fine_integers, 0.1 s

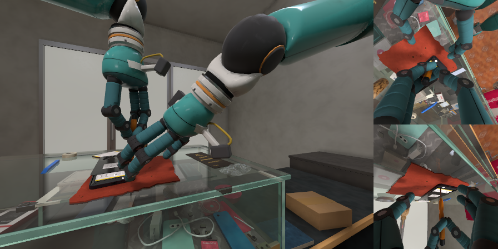R 439 -64 46, 56 46 -69, -64 77 0, 85, tips 0 -51 145, 12 51 147, -12 51 147. L 455 -23 99, 5 -2 -100, -79 62 -5, 0, tips 0 3 143, 12 -7 146, -12 -4 145. Base. Head -22 0. Camera 191 -34 114, 92 -38 0, -38 -92 0
43891,-6436,4639,-8000,22222,3418,8518,0,-5150,14528,1151,5073,14673,-1152,5082,14682,45476,-2274,9935,-13572,27914,-544,0,0,251,14334,1152,-662,14565,-1151,-354,14482,0,0,0,-3912,5

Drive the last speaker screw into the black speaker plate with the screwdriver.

43909,-6422,4681,-8001,22219,3413,8509,0,-5209,14564,1151,5065,14681,-1151,5074,14690,45622,-1917,9835,-9828,29492,-616,0,0,35,14228,1151,-329,14426,-1151,-412,14424,4,-2,0,-3912,0
